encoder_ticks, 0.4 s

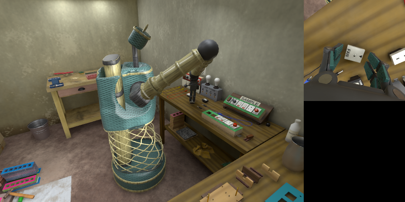R joints 130 16 55 122 -63 -55 -75, 543 59 790, 0 0 -100, 35 94 0, 72. Torso joints 426. Base. Camera 87 -1261 1444, 5 89 -44, 100 -8 -4
3529,2231,2671,3432,1332,1422,1193,72,426,0,0,2048

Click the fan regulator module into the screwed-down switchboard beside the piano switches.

3515,2228,2668,3434,1313,1428,1205,72,426,0,0,2048
